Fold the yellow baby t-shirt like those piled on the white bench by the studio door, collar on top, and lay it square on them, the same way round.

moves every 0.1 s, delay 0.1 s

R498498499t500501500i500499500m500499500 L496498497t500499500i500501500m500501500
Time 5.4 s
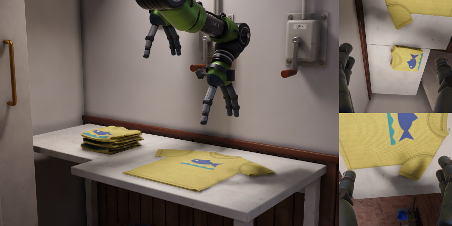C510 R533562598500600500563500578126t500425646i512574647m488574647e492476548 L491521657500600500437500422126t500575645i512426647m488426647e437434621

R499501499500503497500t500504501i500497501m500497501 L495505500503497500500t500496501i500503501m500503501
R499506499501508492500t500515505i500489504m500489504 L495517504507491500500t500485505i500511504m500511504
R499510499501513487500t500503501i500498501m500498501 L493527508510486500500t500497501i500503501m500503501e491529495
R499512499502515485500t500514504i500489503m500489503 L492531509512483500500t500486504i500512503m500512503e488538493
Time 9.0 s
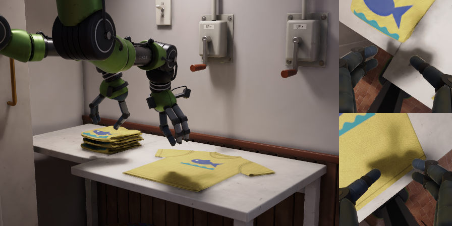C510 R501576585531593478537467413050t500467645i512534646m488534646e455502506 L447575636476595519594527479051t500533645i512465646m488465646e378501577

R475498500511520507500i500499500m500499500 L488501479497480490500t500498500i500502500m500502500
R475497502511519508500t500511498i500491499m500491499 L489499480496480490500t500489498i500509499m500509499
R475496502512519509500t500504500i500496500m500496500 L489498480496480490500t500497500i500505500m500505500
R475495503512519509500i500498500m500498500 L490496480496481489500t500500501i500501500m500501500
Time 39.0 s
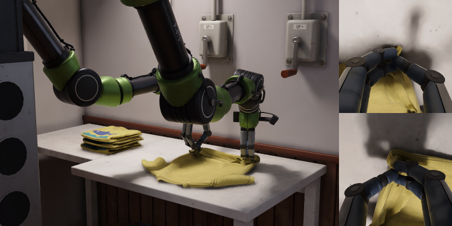C510 R556595608500600500475500403000t500496640i512505644m488503643e508538516 L518595638500600500589500546000t500502640i512494644m488499642e437537574

R502499503t500511494i500489495m500492496 L503499501t500507504i500497501m500492503
R502499503t500498501i500501500m500504501 L503498502t500514505i500491502m500486504
R501499502t500489504i500509502m500512503 Lt500517506i500489503
R501498502t500487505i500511503m500513503 L502499502
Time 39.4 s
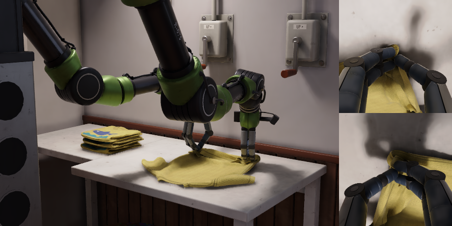C510 R556595609500600500475500403000t500495641i512507644m488506644e509537517 L520595639500600500589500546003t500510644i512489645m488491645e438536575

R501498502t500485504i500512502m500513502 L502499501t500507501i500494501m500493501
R501498503t500492502i500507501m500507501 L503499502i500496500
R501499503t500494500i500506500m500505500 Lt500503499i500496499m500494500
R501499503i500504500m500504500 L502498501i500497500
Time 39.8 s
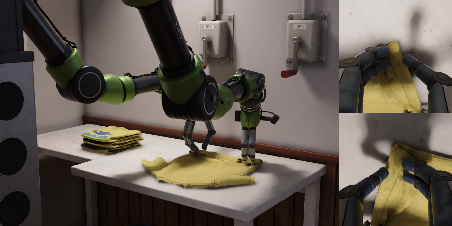C510 R557594611500600500475500403022t500480646i512518647m488518647e509536518 L521595640500600500589500546021t500520646i512482647m488482647e439535575

R501499502t500496500i500504500m500505500 L502498501t500504500i500495500m500495500
R501498502t500496500i500504500 L503498502t500504500m500496500
R502498502t500495500i500505500m500504500 L503499502t500505500i500495500m500495500
R502498503m500504500 L503499501
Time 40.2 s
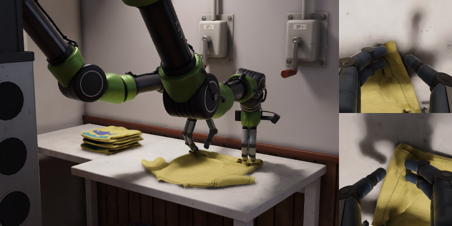C510 R557594612500600500475500403031t500476645i512523647m488523647e510535519 L522594641500600500589500546030t500524645i512477647m488477647e440535576

R502499503t500496500i500505500m500505500 L502499501t500505500i500495500m500495500
R501499502t500496500i500504500m500504500 L502498501
R501499502t500495500i500505500m500505500 L502498502t500505500i500495500m500495500
R501498502 L502498502i500496500
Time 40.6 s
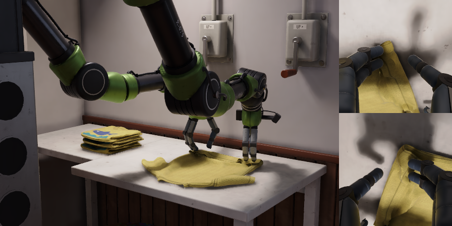C510 R558594613500600500475500403041t500471645i512528647m488528647e511534520 L523594641500600500589500546040t500529645i512472647m488472647e441534577

hold
L501499500
hold
hold
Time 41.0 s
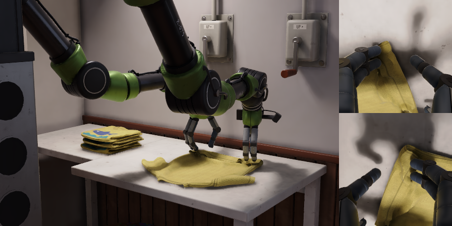C510 R559594613500600500475500403046t500468645i512531647m488531647e511534521 L523594642500600500589500546046t500532645i512469647m488469647e441533578

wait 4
R499499499
hold
hold
R499496499501500499500 L499496499501500499500
R498492499 L498492499502500498500
R498490499502501498500 L498489499503500498500
R498489499503501497500 L498488499503500498500
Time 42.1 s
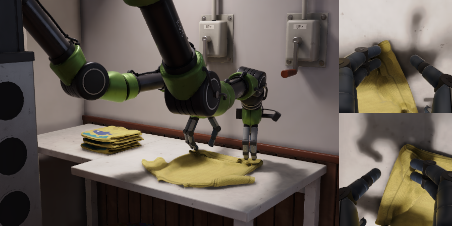C510 R558593613501600501475501403046t500468645i512531647m488531647e511534520 L523593642501600501589498546046t500532645i512469647m488469647e441533577

R498489498 L499488498503500498500
R499489498503500497500t500501500i500499500m500499500 L498489498503500498500t500499500i500501500m500501500
R498487497502499498500 L497488497503501498500
R496487495502497498500 L496487495502503498500
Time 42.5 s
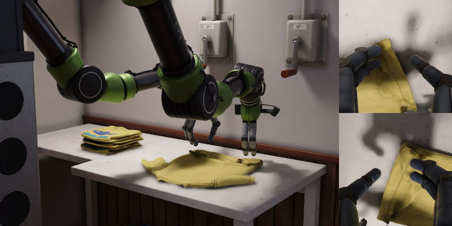C510 R558589613504600504474505404046t500468645i512531647m488531647e509536518 L523589642504600505589495546045t500532645i512469647m488470647e439535575

R494486494501496499500t500505499i500496499m500496499 L495486493502504499500i500501500
R494486493501495499500t500502500i500498500m500498500 L494486493502504499500
R494486493501495499500t500506499i500495499m500495499 L494486493502504500500t500495499i500504499m500504499
R494487492501496499500t500499500i500501500m500501500 L494486493501505500500t500498500i500502500m500502500
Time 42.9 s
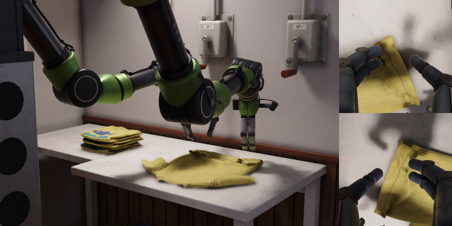C510 R557585612505600506479507403040t500471645i512528646m488528646e508538516 L522585640506600507590492542044t500531645i512470647m488470647e437537573

R494487492501496499500t500499500i500500501m500500501 L494486493501505500500t500493499i500506499m500506499
R495487493501496499500t500498501i500501501m500501501 L494487493501505499500t500501500i500500501m500500501
R496490495 L495491495i500499500m500499500
R498494497500498499500 L497495497
